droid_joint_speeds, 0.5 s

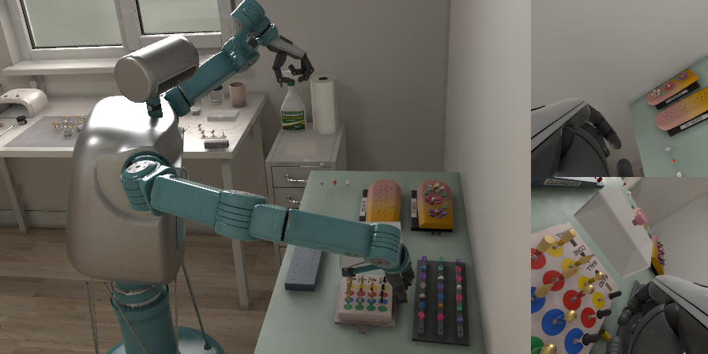R joints -64 129 55 42 155 -62 -101, 664 -465 18, 24 -10 -96, 38 92 0, 8, tips 17 30 106, 18 64 108, 6 43 74. L joints 129 21 -60 96 78 -115 69, 515 83 336, 0 0 -100, -100 0 0, 7, tips 18 -31 106, 18 -63 108, 7 -43 74. Torso joints 150. Base. Camera 338 -1524 879, 4 89 -45, 99 -9 -9

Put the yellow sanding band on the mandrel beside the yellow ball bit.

[-0.08, 0.01, 0.03, -0.03, 0.03, 0.03, -0.05, 0.92, 0.000, 0.000, 0.000, 0.000, 0.001, -0.002, 0.000, 0.000, 0.000, 0.00, 0.00, 0.00, 0.00, 0.00, 0.00, 0.00, 0.92, 0.000, 0.000, 0.000, 0.000, 0.000, 0.000, 0.000, 0.000, 0.000, 0.000, 0.000, 0.000, 0.000]
